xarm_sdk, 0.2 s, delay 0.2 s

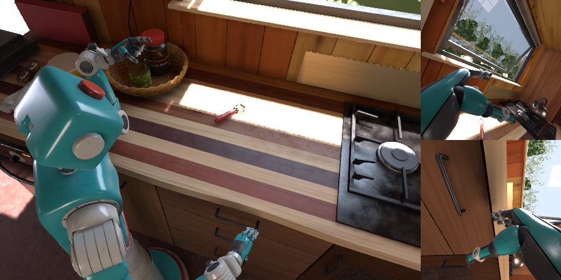R 364 -203 183, 58 -5 -81, 56 74 36, 63, tips 10 -8 81, 14 69 82, 3 70 83, -8 70 80, -19 69 68. L 275 303 539, 65 -76 2, -73 -62 -28, 63, tips 10 8 81, 16 -69 82, 4 -70 83, -7 -26 44, -14 -25 40. Camera 160 -384 978, 27 56 -78, 90 -43 0
right.set_servo_cartesian([364.4, -202.7, 183.4, 156.1, 27.6, 131.1])
right.set_gripper_position(850)
right.move_thumb(9.9, -7.7, 81.3)
right.move_index(13.9, 69.4, 82.1)
right.move_middle(2.6, 69.9, 82.7)
right.move_ring(-8.3, 70.1, 80.3)
right.move_little(-18.6, 68.7, 67.6)
left.set_servo_cartesian([274.8, 303.4, 539.1, -85.3, -73.5, -144.2])
left.set_gripper_position(850)
left.move_thumb(9.9, 7.8, 81.3)
left.move_index(15.9, -69.4, 82.1)
left.move_middle(4.3, -69.7, 82.7)
left.move_ring(-6.9, -26.2, 44.1)
left.move_little(-14.1, -25.2, 39.9)

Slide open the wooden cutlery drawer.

right.set_servo_cartesian([326.1, -162.9, 167.9, 153.7, -3.4, 137.8])
right.move_thumb(9.8, -7.6, 81.3)
left.set_servo_cartesian([274.7, 303.4, 539.2, -85.2, -73.4, -144.3])
left.move_thumb(9.9, 7.6, 81.4)
left.move_index(15.4, -69.4, 82.1)
left.move_middle(3.6, -69.7, 82.7)
left.move_ring(-7.1, -26.4, 44.7)
left.move_little(-13.3, -25.3, 40.4)
